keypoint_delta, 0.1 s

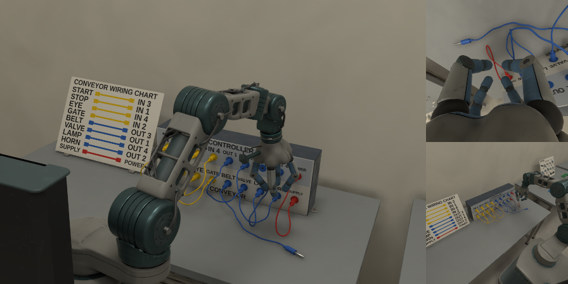R 212 666 1290, 17 98 12, 23 -16 96, 34, tips 0 -27 157, 27 0 157, 0 26 157, -27 0 157. Base. Camera 1625, 2 38 92, 100 -5 0

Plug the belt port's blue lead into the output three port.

R516519483473501484514504476t500500500i500500500m500500500r499500500 B500500500
